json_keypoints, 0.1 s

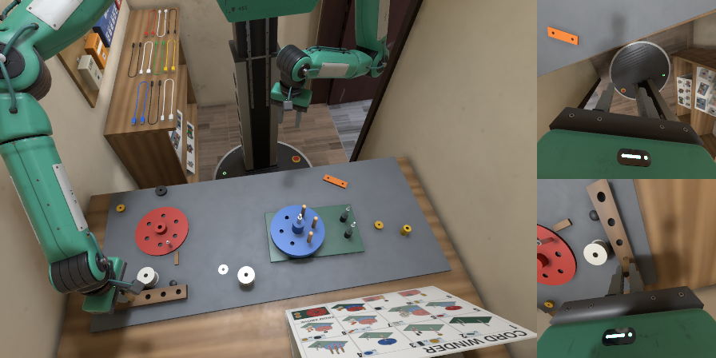R 632 -505 87, 0 0 -100, 97 -25 0, 10. L 246 28 181, 0 0 -100, -55 -83 0, 44. Base. Camera 878 -198 851, -54 14 -83, 24 97 0
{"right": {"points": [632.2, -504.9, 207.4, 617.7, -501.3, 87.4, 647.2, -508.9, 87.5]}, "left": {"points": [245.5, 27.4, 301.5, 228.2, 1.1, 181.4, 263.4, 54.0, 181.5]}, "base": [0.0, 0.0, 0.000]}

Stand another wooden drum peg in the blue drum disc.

{"right": {"points": [628.1, -492.5, 233.9, 618.5, -489.9, 113.8, 637.8, -495.0, 113.9]}, "left": {"points": [244.9, 27.5, 301.7, 227.7, 1.1, 181.6, 262.9, 54.0, 181.7]}, "base": [-0.1, 0.1, 0.000]}
